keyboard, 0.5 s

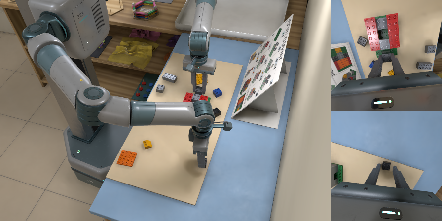R 47 1093 697, 0 100 0, -20 0 -98, 46. L 58 1073 1037, 0 100 0, -95 0 33, 30. Camera 1142, -6 76 65, 100 8 0

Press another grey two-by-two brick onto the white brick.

L> r1 z15
